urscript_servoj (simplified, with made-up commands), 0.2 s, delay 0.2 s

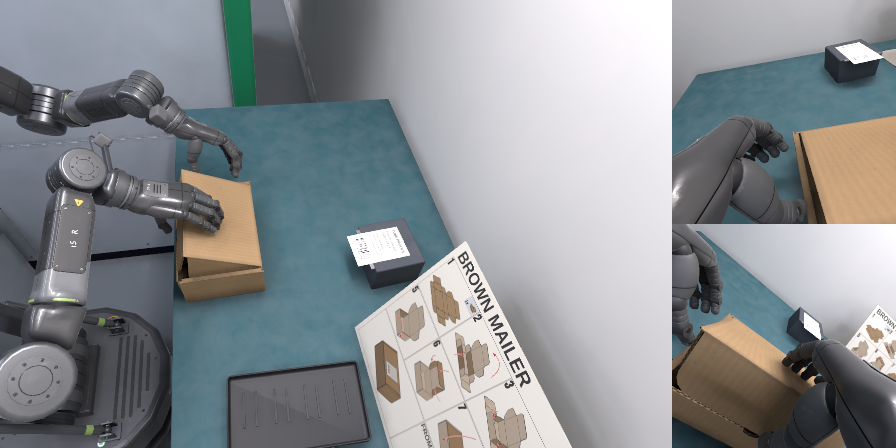R joints 48 18 -69 115 5 -96 71, 444 -1 978, 22 1 -98, 98 1 22, 84, tips 14 0 124, 22 98 125, 5 99 124, -12 95 122, -28 92 108. L joints 21 24 -22 110 24 -74 52, 501 142 952, 11 -44 -89, -98 -22 -1, 60, tips 15 -9 124, 21 -84 125, 4 -84 125, -12 -84 122, -28 -87 109. Torso joints 385. Base. Camera 548 -561 1671, 20 58 -79, 97 -21 9
right: servoj([0.8316, 0.3137, -1.2127, 2.0012, 0.0790, -1.6800, 1.2321])
right: rq_move(32)
right: set_thumb([0.014, 0.000, 0.124])
right: set_index([0.022, 0.098, 0.125])
right: set_middle([0.005, 0.099, 0.124])
right: set_ring([-0.012, 0.095, 0.122])
right: set_little([-0.028, 0.092, 0.108])
left: servoj([0.3687, 0.4245, -0.3861, 1.9175, 0.4192, -1.2872, 0.9085])
left: rq_move(96)
left: set_thumb([0.015, -0.009, 0.124])
left: set_index([0.021, -0.084, 0.125])
left: set_middle([0.004, -0.084, 0.125])
left: set_ring([-0.012, -0.084, 0.122])
left: set_little([-0.028, -0.087, 0.109])
set_torso([0.385])
set_base([0.000, 0.000, 0.0000])

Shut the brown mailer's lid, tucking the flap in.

right: servoj([0.7819, 0.3200, -1.2158, 1.9768, 0.1043, -1.6646, 1.2426])
right: rq_move(0)
right: set_thumb([0.015, -0.013, 0.123])
right: set_index([0.020, 0.109, 0.123])
right: set_middle([0.003, 0.112, 0.124])
right: set_ring([-0.013, 0.113, 0.120])
right: set_little([-0.028, 0.104, 0.102])
left: servoj([0.3690, 0.4234, -0.3869, 1.9145, 0.4164, -1.2834, 0.9084])
left: rq_move(94)
left: set_thumb([0.014, -0.009, 0.124])
left: set_ring([-0.012, -0.085, 0.122])
left: set_little([-0.027, -0.086, 0.109])
set_base([0.000, 0.000, -0.0001])
